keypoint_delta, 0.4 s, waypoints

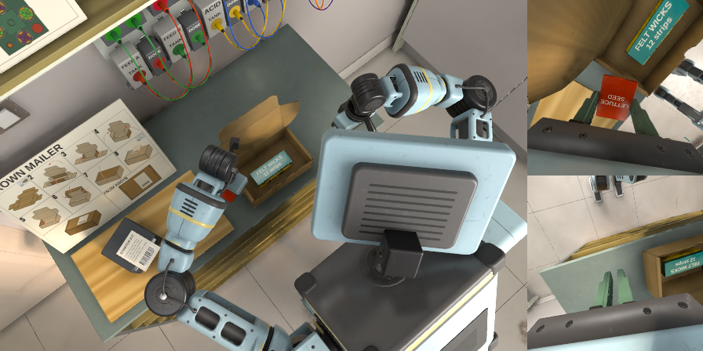R 186 1049 442, -14 98 -11, -80 -18 -57, 10. L -141 1046 290, 0 100 0, 85 0 -53, 53. Base. Camera 1165, -4 95 29, 100 4 0

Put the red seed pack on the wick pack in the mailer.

R500500500 L601510574480499482522500514 B500500500
